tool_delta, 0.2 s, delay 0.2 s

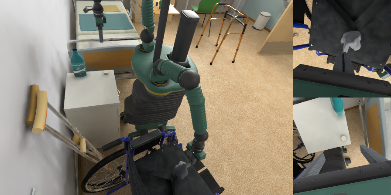R -269 625 1153, 0 100 0, -24 0 97, 110. L 383 1013 420, 8 99 -15, -48 17 86, 3. Base. Camera 1708, 7 73 68, 100 -10 0

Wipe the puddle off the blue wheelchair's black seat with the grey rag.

R500499500 L499458546500500500502 B500500500
